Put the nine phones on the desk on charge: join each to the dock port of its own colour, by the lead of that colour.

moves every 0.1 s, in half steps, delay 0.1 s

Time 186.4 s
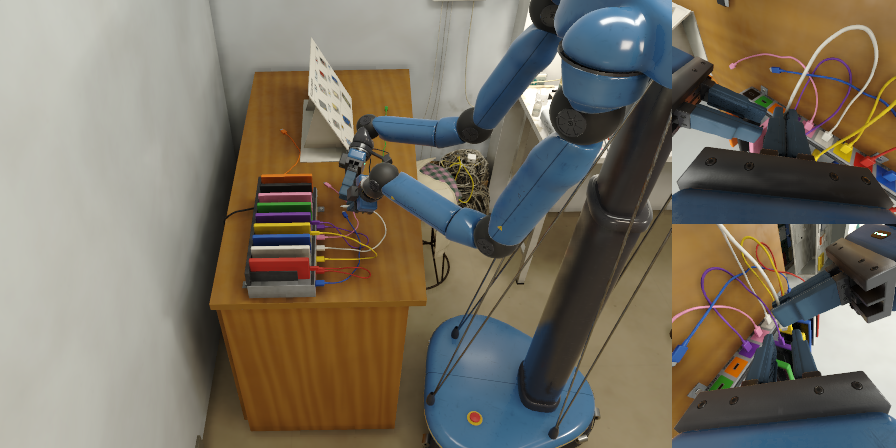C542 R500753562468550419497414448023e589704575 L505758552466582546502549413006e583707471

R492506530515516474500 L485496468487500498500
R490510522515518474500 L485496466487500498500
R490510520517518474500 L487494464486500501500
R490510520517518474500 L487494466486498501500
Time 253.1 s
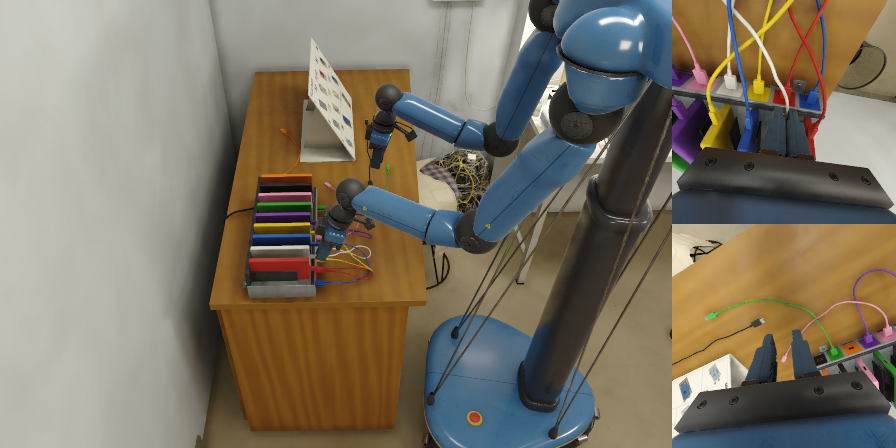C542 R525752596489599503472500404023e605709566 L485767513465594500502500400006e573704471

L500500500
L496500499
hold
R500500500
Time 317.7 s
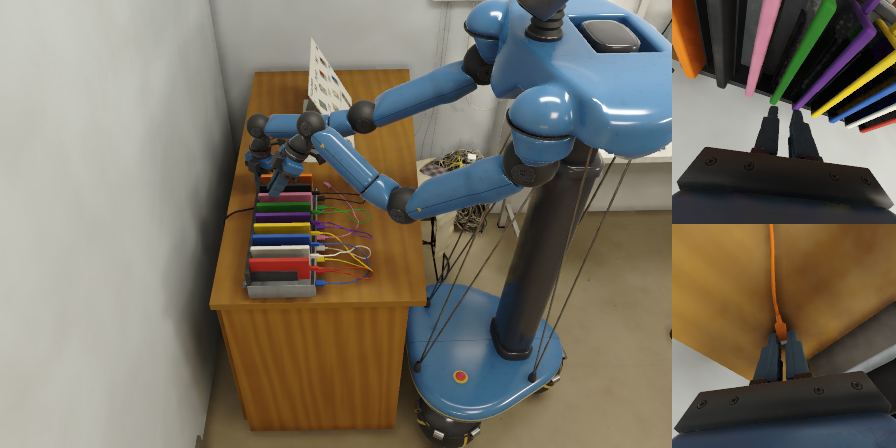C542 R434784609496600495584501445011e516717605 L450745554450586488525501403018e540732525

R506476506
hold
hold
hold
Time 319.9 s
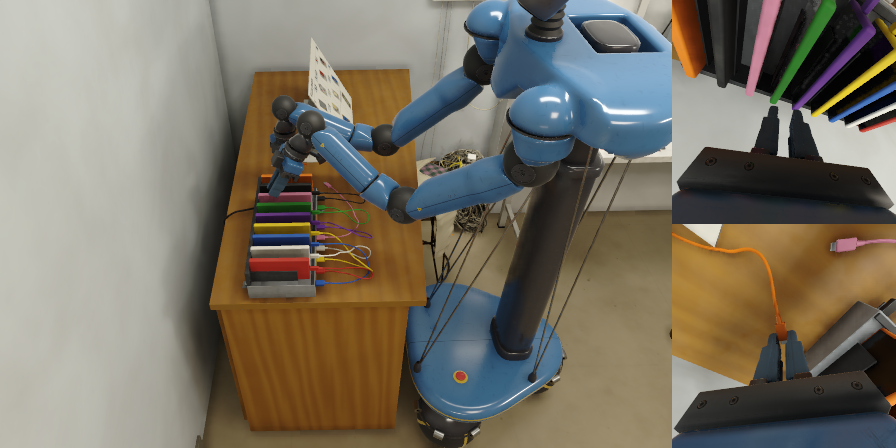C542 R454773614496600496573500432011e532737606 L450744554450586488525501403018e540731525

R502500500e508482498 L502478500e502478500
R502502500e508480498 L502476500e502474500
Re508476498 L500470500e500470500
Re508472498 L500466500e500466500
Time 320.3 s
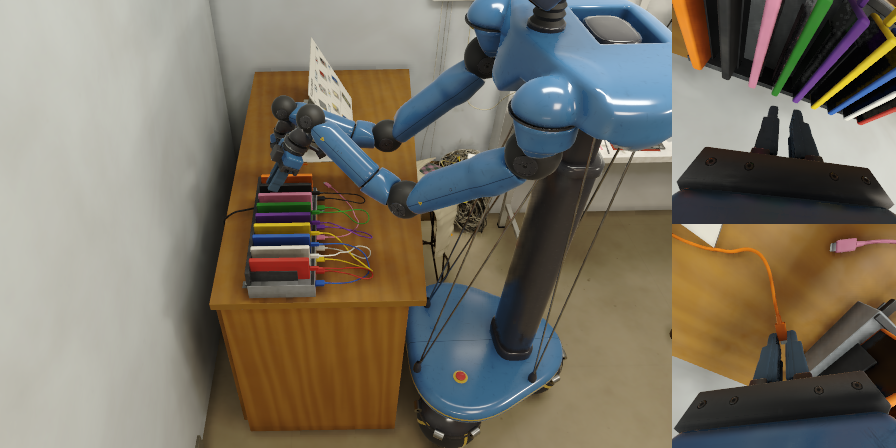C542 R454773614497600496573500432011e533732606 L450738554450586488525501403018e540725525

Re508470498 L500462498e500464500
Re508468498 L502460500e500462500
Re508466498 L502458500e500460500
Re506464498 L500456500e500458500
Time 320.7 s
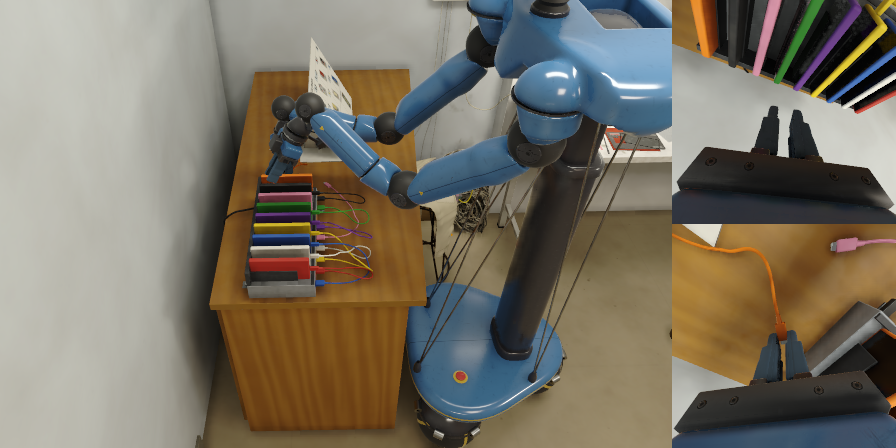C542 R454773614497600496573500432011e535725606 L450730554450586488525501403018e540717525

Re506464498 L500456500e500458500
Re504464498 L500458500e500460500
Re504464498 L500460500e500460500
Re502462498 L500460500e500460500
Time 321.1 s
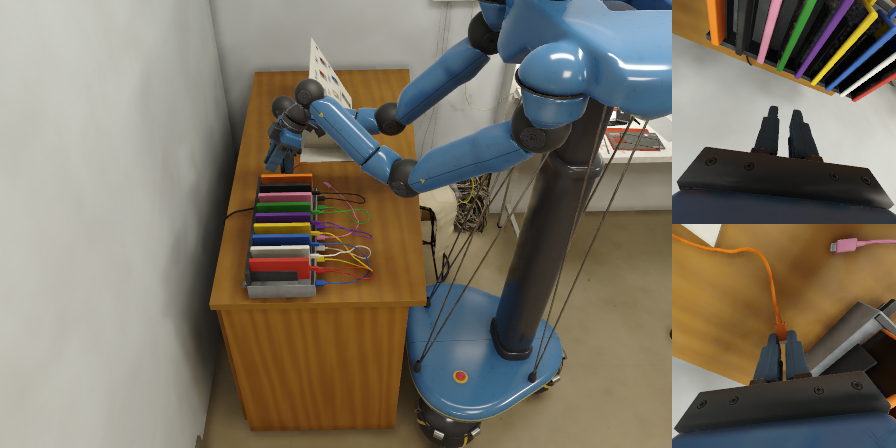C542 R454774614497600496573500432011e535716606 L450720554450586488525501403018e540708525

R500498500e502462500 L502462500e502462500
Re500462500 L502466500e502464498
Re500464500 L500470500e502466498
R500498500e500470500 L500474500e500472498
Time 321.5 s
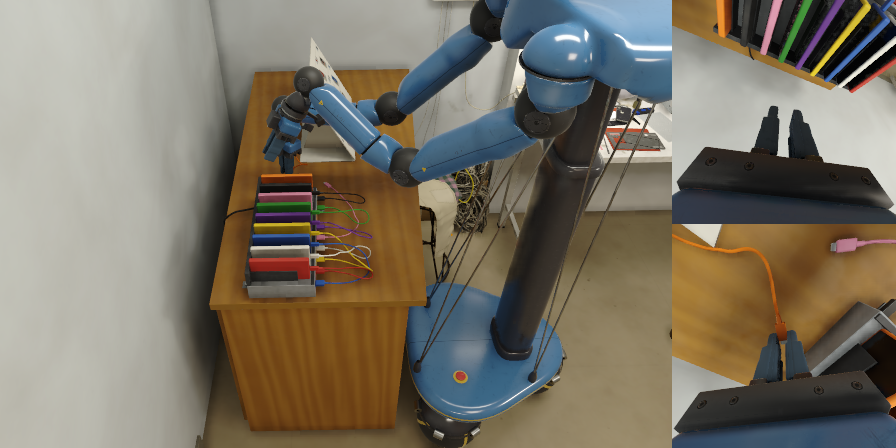C542 R454773614497600496573500432011e535708606 L450713554450586488525501403018e540700525

Re500478500 L500478498e500478500
R500498500e500484500 L500484500e500484500
R500496500e500490500 L500488500e500488500
Re502494500
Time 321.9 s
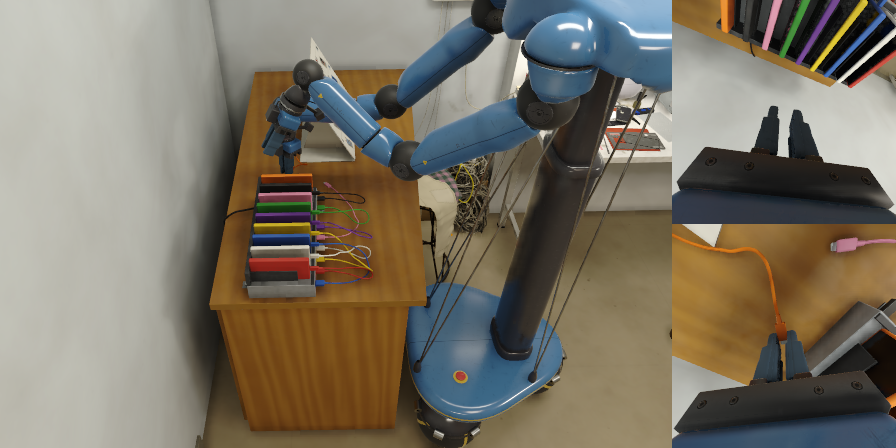C542 R454773614496600496573500432011e535704606 L450709554450586488525501403018e540696525

hold
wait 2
R500500504 B499500502
R498500514 B498501504
R498498522500504502500 B495502508
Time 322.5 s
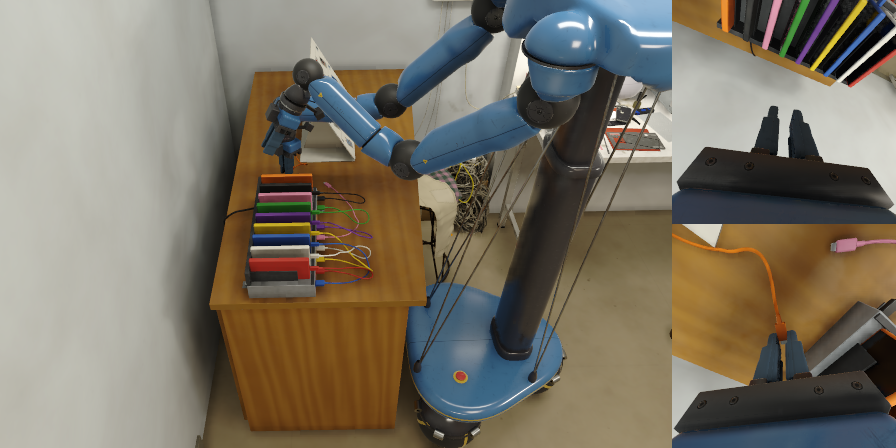C542 R454774614497600496574500432011e534703606 L450709553451586488526501403018e541696525

R498496530502506502500 B493503511
R498496538502506500500 B491503514
R497496546500506500500 B489504517
R496498552500508500500 B488505519
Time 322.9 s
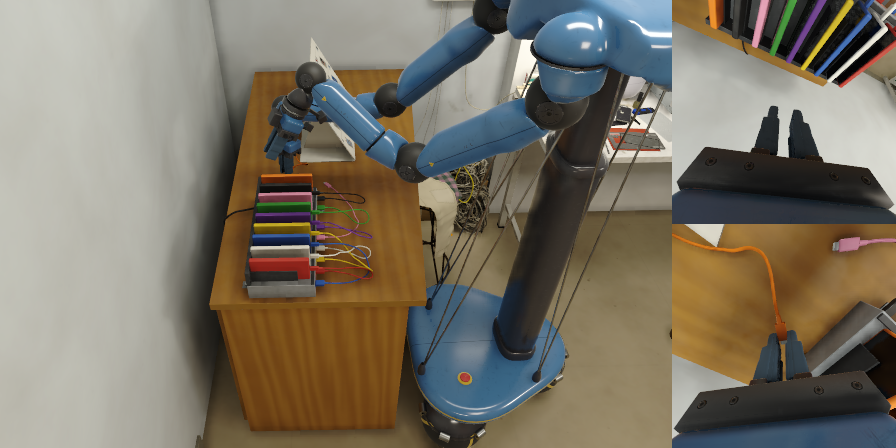C542 R453773614496600497573500432011e534701605 L454709546451586486529501404018e546696520

R495498556500508500500 B487505520
R492498558500508500500 B487504521
R494498558500508500500 B486505522
R495498558502508500500 B487505521
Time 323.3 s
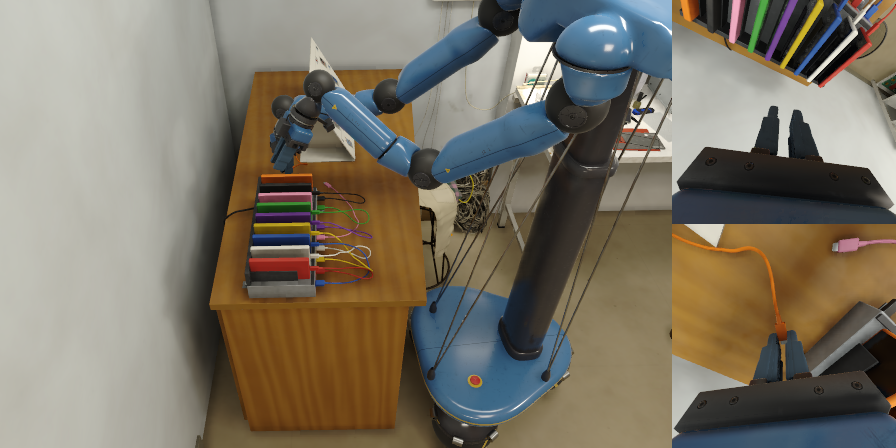C542 R453773614496600496573500432011e533697604 L460709534452586483535501406018e553696514

R496498554502508500500 B487505520
R494498548500508500500 B488504519
R496500542500506500500 B489504516
R494498538500506500500 B492503513
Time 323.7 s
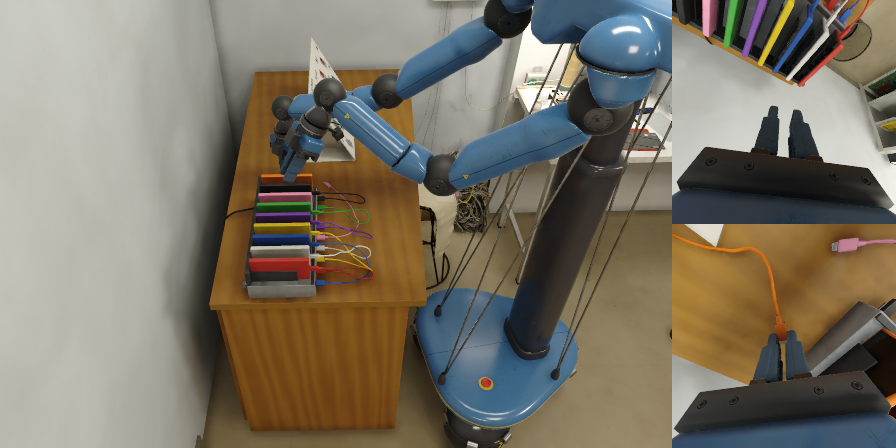C542 R454773614496600496573500432011e531692603 L467709523453586480541501409018e561696509

R497500530500504500500 B494502511
R496500520 B496501508
R498502510500502500500 B497501504
hold
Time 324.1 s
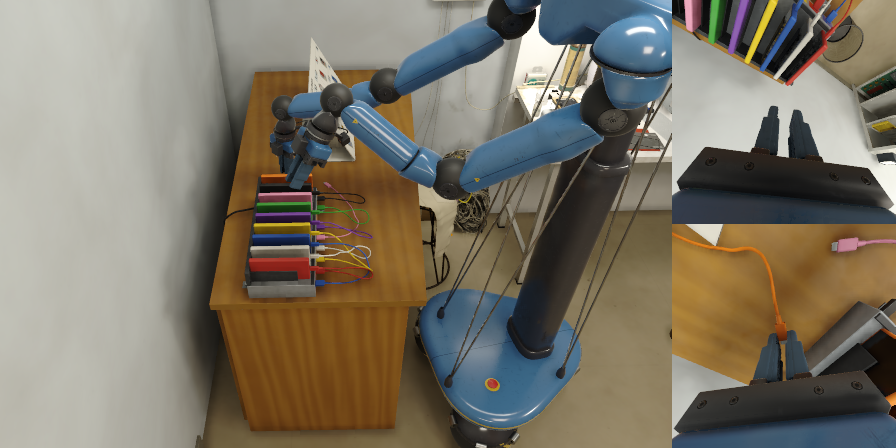C542 R453773614496600496574500433011e530689602 L470709518454586479543501410018e564696507

hold
hold
L503502496
R506498501500506498500 L513514476501500496500
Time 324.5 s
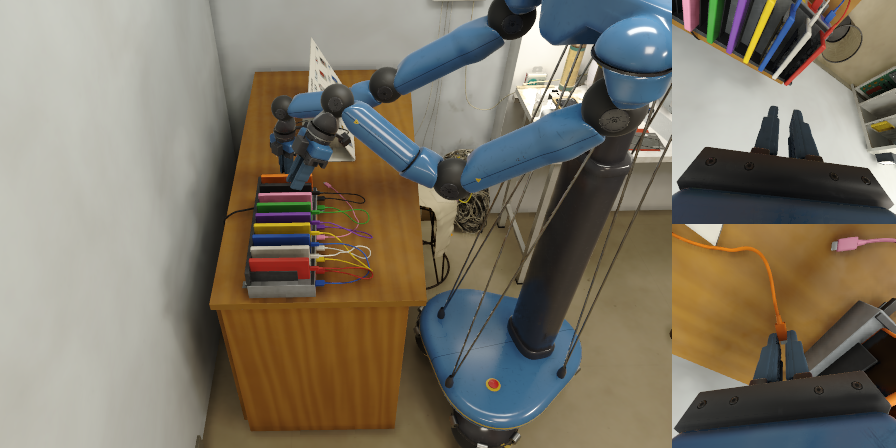C542 R453773614496600496573500432011e530689602 L470709517454586479543501410018e564696507

R512498500500512498500 L526528450502502492500
R516496501500514498500 L538536432504502489500
R518496500500516498500 L544542421504502489500
R518494500500518498500 L546544419504504489500
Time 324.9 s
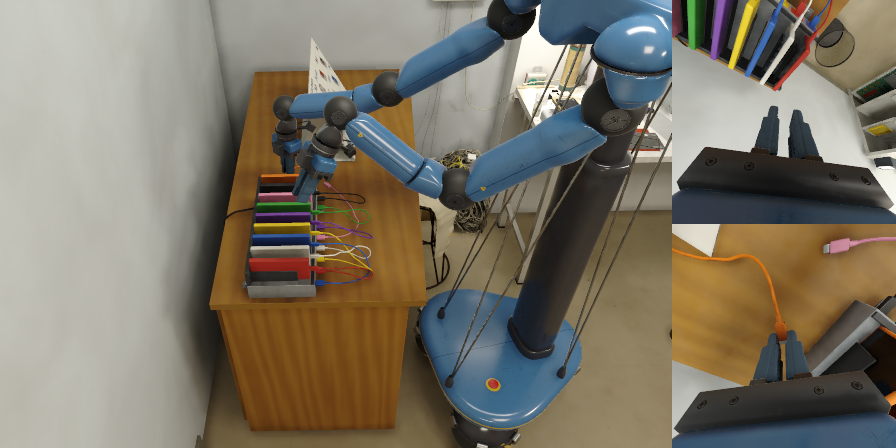C542 R456773614497600497567500426011e534694602 L476715506459589481542500409018e569703498

R520496500500518498500 L548544420504504491500
R520494502500518498500 L548542422504502491500
R518494500500518498500 L550542422502502490500
R517492497500518498500 L550540422502502492500
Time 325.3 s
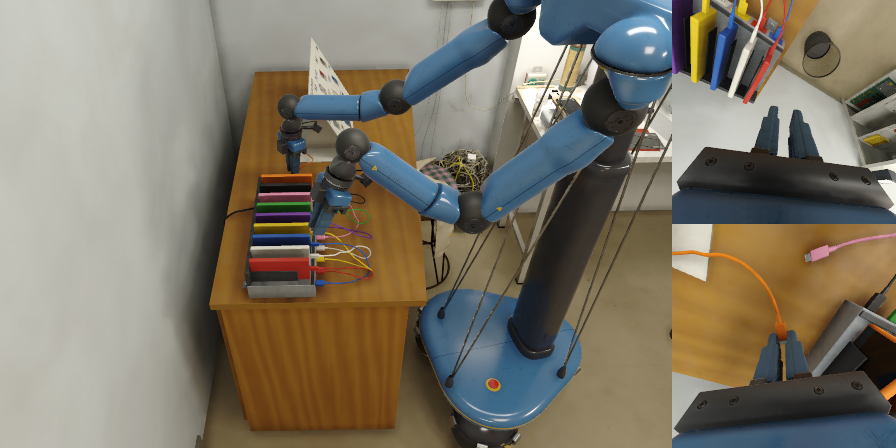C542 R460772614498600497556499417011e539699601 L486725488465593485540500408018e577711489

R519492496500518498500 L552540422503504493500
R519490496500520500500 L554540423503504493500
R519490496500520500500 L556538423503502494500
R519488496500518500500 L557538426503502496500
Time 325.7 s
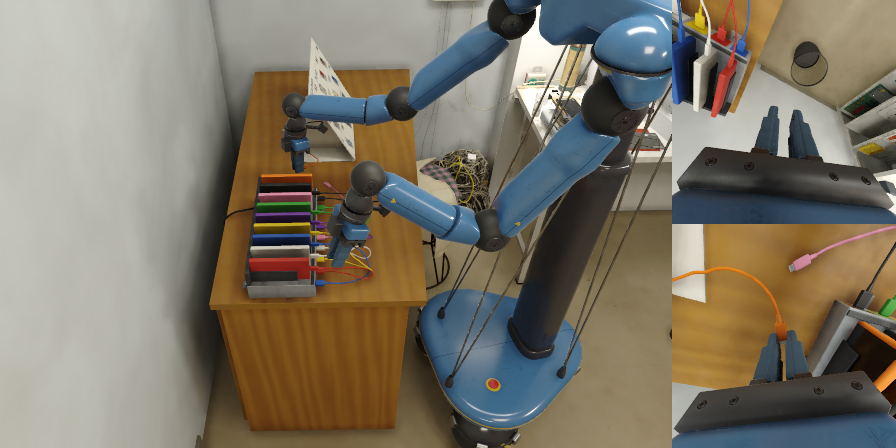C542 R464770613498600498543499410011e544704600 L498734471470595488537500407018e588717481

R517488495500518500500 L557538426501502496500
R517488495500518502500 L557536426501502496500
R518486493502518502500 L559536428
R520486494502518502500 L561536428500502498500
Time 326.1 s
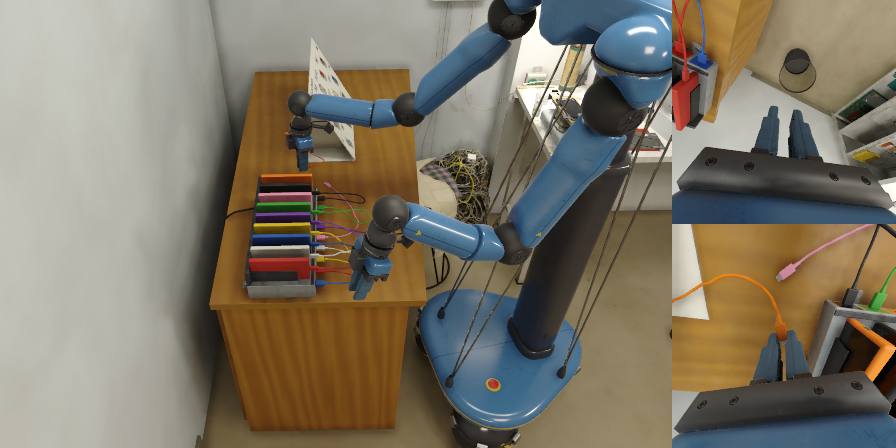C542 R468767612497600498530499405011e549708599 L511742455472595490536501407018e599721477

R520486494500518502500 L561534428
R517488495500516502500 L555530435498500500500
R515490497500512500500 L545524448
R507494497500508500500 L526514470498500500500
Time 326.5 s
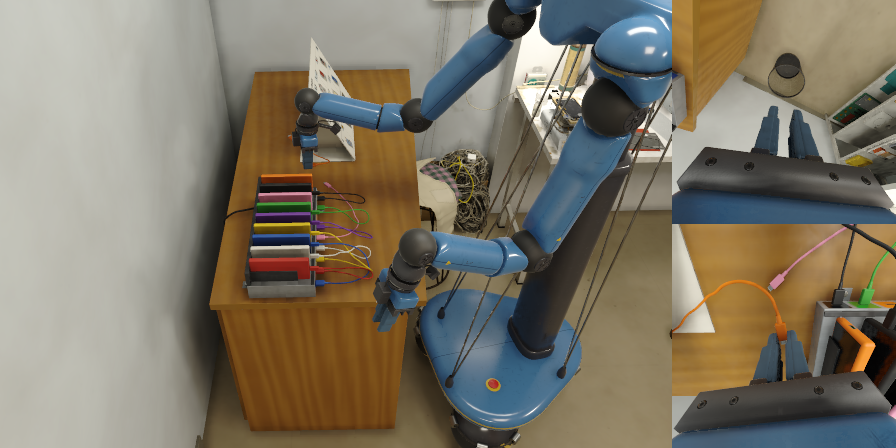C542 R472764611495600499518500402011e554711598 L523750440472596490535501406018e608724475

R502498500
R500500500500500500500
hold
hold
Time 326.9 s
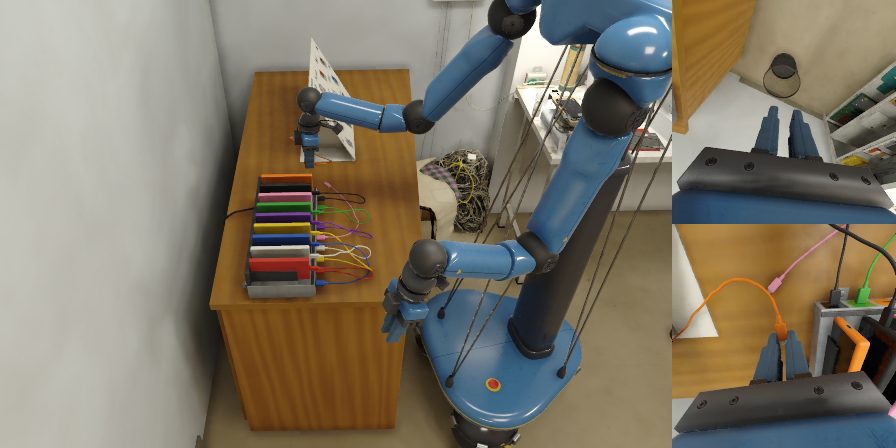C542 R472764611495600499516500401011e554712598 L525751437472596490535500406018e609724476

hold
L502500498
L502500498
hold
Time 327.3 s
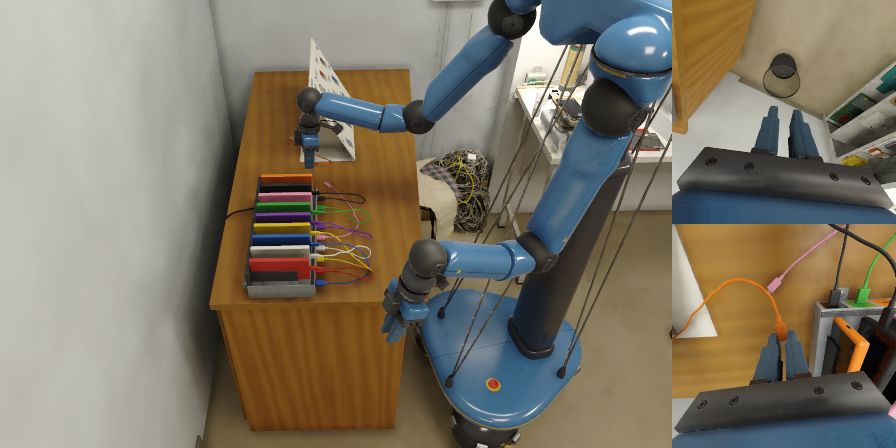C542 R472764610495600499516500401011e554712598 L526751437472596490535500406018e609724476

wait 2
R499498496 B500500498
R496498489500498500500 B500500496
R495500485500496500500 B500500494
R492500480500496500500 B501500492
